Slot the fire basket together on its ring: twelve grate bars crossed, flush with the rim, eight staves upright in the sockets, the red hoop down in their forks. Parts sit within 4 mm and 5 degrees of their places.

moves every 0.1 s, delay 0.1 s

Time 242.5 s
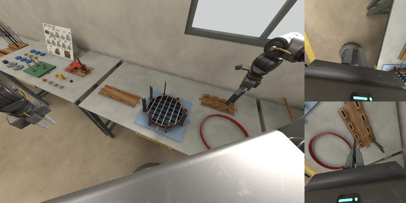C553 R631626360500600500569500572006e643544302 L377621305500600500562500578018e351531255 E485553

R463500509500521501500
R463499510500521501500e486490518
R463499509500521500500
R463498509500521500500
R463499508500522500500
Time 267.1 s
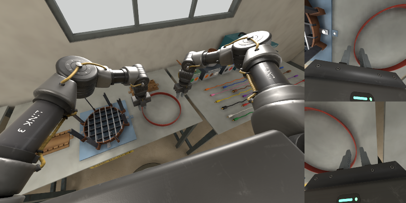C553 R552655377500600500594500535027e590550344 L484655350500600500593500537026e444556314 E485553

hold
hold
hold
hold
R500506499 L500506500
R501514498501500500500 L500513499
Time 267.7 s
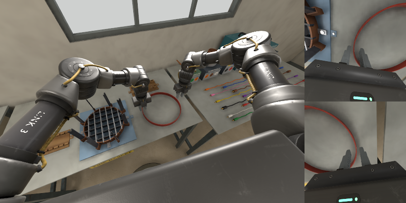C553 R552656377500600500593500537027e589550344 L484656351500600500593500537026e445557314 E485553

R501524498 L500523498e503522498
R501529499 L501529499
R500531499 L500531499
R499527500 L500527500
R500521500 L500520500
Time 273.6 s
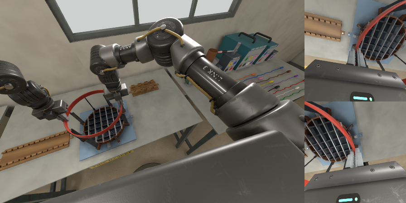C553 R455628342501600499593500536003e512538332 L387629315500600500593500537003e357534269 E485553

R501502500 L503501500
R501506499 L503505499
R501510499 L503509499
R500510500 L502510500
R500510501 L502510500
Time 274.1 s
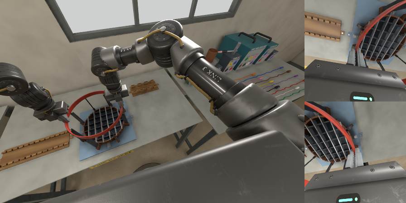C553 R456631341501600499593500536003e512540332 L387631315500600500593500537003e357535269 E485553

R500509501 L502508500
R500505500 L502504500
hold
hold
L502499501
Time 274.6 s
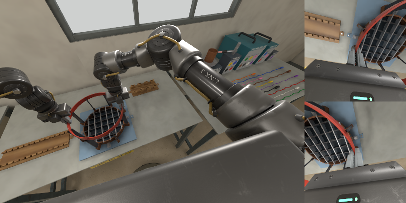C553 R456635341500600500593500536003e512543333 L387635315499600500593500537003e357537270 E485553

hold
hold
hold
R500499500500499500523 L502499501499500499523
hold
hold
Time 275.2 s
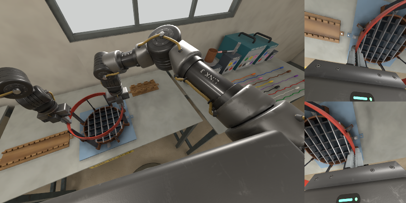C553 R455635341500600500593500536004e512543333 L387635315500600500593500537003e357537270 E485553

hold
hold
hold
hold
hold
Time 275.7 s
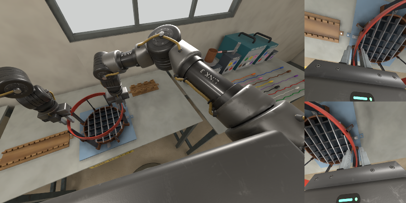C553 R455634341500600500593500537026e512542333 L387634315500600500593500537026e358537270 E485553

R501499500 L500499499
R501492500 L500492499
R501483500 L500483500
R501471500 L500471500
R503464499 L498464498
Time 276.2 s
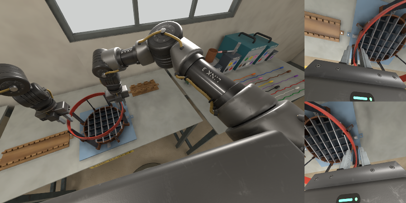C553 R456630341500600500593500537026e512540333 L387631315500600500593500537026e357536269 E485553

R511464498e514471503 L492463493
R521469497e523468506 L484469487
R535473497e535467510 L473474479
R544476495500500500500e544470512 L465476473500500501500
R547478494e548477513 L462477471e485490458
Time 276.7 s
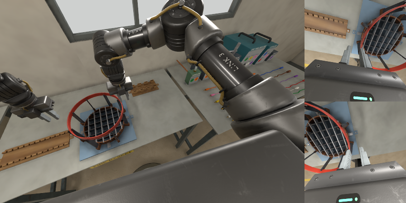C553 R465615341500600500593500537026e521527335 L379615309500600500593500537026e354528260 E485553

R543480494 L466479474e490487463
R534484496 L473485480e494489472
R523490498 L482490487
R512495500 L490495493
hold
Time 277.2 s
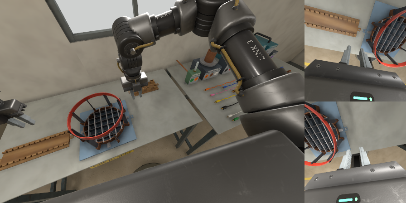C553 R482608339500600501593500537026e539519339 L366607299500600500593500537026e349524244 E485553

hold
hold
hold
hold
hold
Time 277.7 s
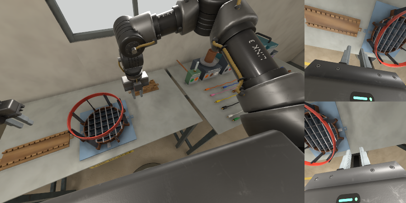C553 R482607339500600500593500537026e540518339 L366607299500600500593500537026e349524243 E485553

hold
hold
hold
hold
hold
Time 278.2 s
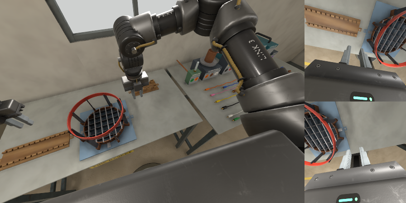C553 R482607338500600500593500537026e541518339 L366607299500600500593500537026e349524243 E485553

done
